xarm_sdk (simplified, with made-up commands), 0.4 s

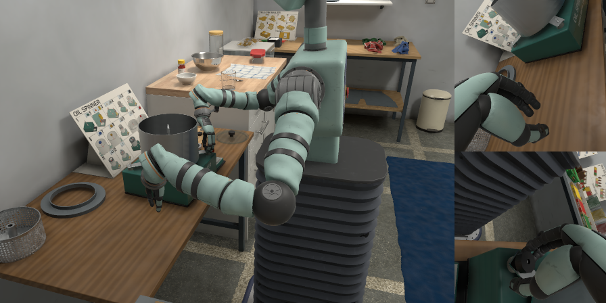R 407 -101 868, 14 10 -99, -65 76 -2, 33, tips 13 19 105, 22 65 106, 6 64 106. L 379 380 913, 0 0 -100, -71 71 0, 20, tips 12 -23 104, 20 -56 105, 5 -55 105. Base. Camera -70 1172 1501, 27 -86 -43, -96 -29 -1
right.set_servo_cartesian([407.4, -100.8, 867.6, -178.8, 9.9, -139.3])
right.set_gripper_position(344)
right.move_thumb(13.0, 19.3, 104.5)
right.move_index(21.7, 64.6, 106.0)
right.move_middle(5.8, 64.5, 105.9)
left.set_servo_cartesian([379.3, 379.9, 912.9, -179.9, 0.0, -135.1])
left.set_gripper_position(215)
left.move_thumb(12.5, -22.6, 104.5)
left.move_index(19.9, -55.7, 105.1)
left.move_middle(5.0, -55.4, 105.3)
base.move(0.0, 0.0, 0.0)

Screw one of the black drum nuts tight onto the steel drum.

right.set_servo_cartesian([399.9, -81.1, 866.6, -178.5, 10.0, -139.6])
right.set_gripper_position(296)
right.move_thumb(12.7, 19.0, 104.5)
right.move_index(20.0, 58.5, 105.1)
right.move_middle(5.3, 59.8, 105.1)
left.set_servo_cartesian([381.1, 380.6, 911.8, -179.9, -0.1, -135.1])
left.set_gripper_position(216)
left.move_thumb(12.5, -22.7, 104.5)
left.move_index(19.8, -55.8, 105.1)
left.move_middle(5.0, -55.5, 105.3)
base.move(0.2, 0.1, 0.0)
